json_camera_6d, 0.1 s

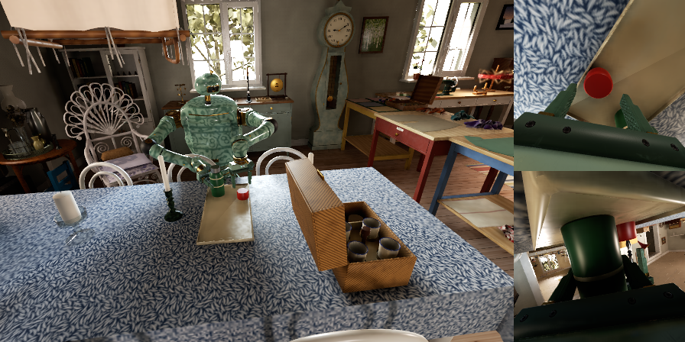R -202 66 1264, 68 49 -54, 72 -33 61, 69. L -76 63 1224, 3 90 44, -90 21 -37, 75. Base. Camera 683, -3 -90 -44
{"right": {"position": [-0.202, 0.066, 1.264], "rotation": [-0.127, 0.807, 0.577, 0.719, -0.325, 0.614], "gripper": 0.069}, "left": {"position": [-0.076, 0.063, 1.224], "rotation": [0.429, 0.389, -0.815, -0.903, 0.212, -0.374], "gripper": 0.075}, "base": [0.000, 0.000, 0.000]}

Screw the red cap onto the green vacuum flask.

{"right": {"position": [-0.202, 0.065, 1.264], "rotation": [-0.126, 0.808, 0.575, 0.719, -0.325, 0.614], "gripper": 0.059}, "left": {"position": [-0.074, 0.076, 1.229], "rotation": [0.429, 0.381, -0.819, -0.903, 0.208, -0.376], "gripper": 0.075}, "base": [0.000, 0.000, 0.000]}
